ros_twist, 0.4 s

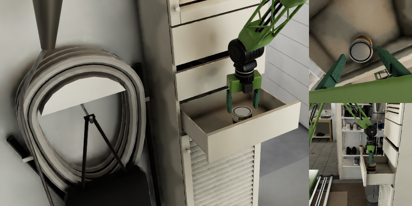R 661 37 117, 9 -2 -100, -25 -97 0, 88. Camera -293 726 869, 80 -30 -52, -40 -91 -11

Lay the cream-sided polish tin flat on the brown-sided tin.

twist: {linear: {x: -0.080, y: -0.002, z: 0.164}, angular: {x: 0.00, y: 0.00, z: 0.00}}
gripper: {position: 0.088}
